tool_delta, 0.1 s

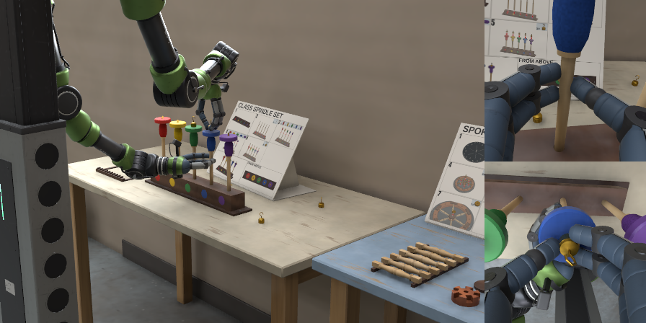R -105 478 2202, 3 100 -2, 76 -4 -65, 7, tips 0 -12 145, 12 12 146, -12 13 146. L -110 595 2196, 86 0 52, 52 1 -86, 7, tips 0 13 145, 12 -11 146, -12 -11 147. Base. Camera 740, 0 26 96, 100 0 0

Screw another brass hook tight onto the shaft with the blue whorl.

R501500502500498559493t500506498i500495498m500495498 L500501500518501499493t500489495i500510496m500510496 B500500500
